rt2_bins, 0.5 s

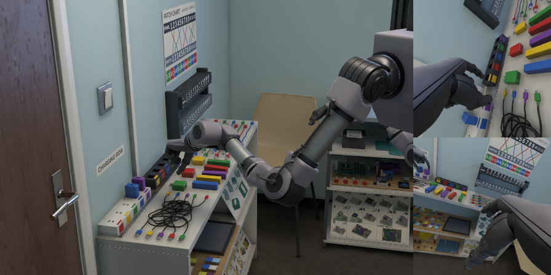R 498 -128 153, 8 40 -91, 86 44 26, 96, tips 15 -12 123, 26 105 124, 5 106 125, -16 106 122, -40 102 103. L 569 493 115, 24 29 -93, -97 10 -22, 16, tips 21 -34 125, 25 -96 125, 5 -34 76, -11 -33 67, -26 -32 61. Base. Camera -812 1231 785, 80 -50 -34, -54 -84 -3

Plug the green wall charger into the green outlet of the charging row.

0 128 128 128 128 128 128 0 128 128 128 128 128 128 128 128 128 128 128 128 128 128 128 129 103 115 171 131 73 214 128 128 128 128 128 128 128 128 128 128 128 128 128 128 128 128 128 128
